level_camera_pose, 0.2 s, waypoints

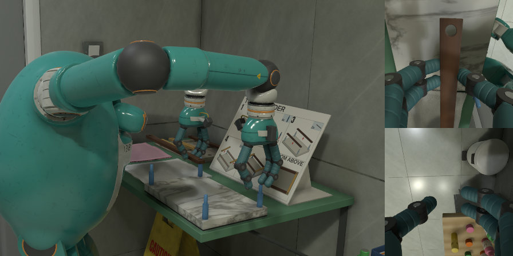R 154 329 1006, 0 100 0, 84 -1 54, 29, tips 0 -24 145, 12 23 146, -12 23 146. L 5 364 1350, -5 100 6, -85 -1 -53, 17, tips 0 17 145, 12 -16 146, -12 -16 147. Base. Camera 507, 1 21 98, 100 -3 0
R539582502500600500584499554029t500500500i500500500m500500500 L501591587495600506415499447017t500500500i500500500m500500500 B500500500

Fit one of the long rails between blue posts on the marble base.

R538582502501600501584499554030 L505591574499600500416499446002t500485494i500511496m500513495
